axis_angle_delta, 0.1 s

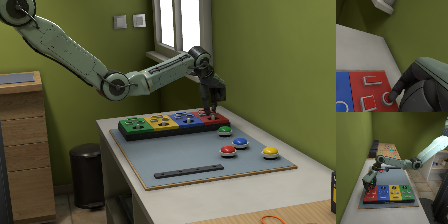R 668 431 80, 2 3 -100, 43 90 4, 19, tips 20 28 149, 21 80 148, 8 52 89, -13 48 79. Base. Camera 678 -1612 572, -9 97 -24, 100 8 -5

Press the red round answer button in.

position: -0.2 -0.4 -0.9; rotation: -0.87 0.49 -0.07 2.3; gripper: 2.3; thumb: 0.0 0.0 0.0; index: -0.2 0.8 0.2; middle: 0.0 0.0 0.0; ring: 0.0 0.1 -0.1
base: 0.0 0.0 0.0
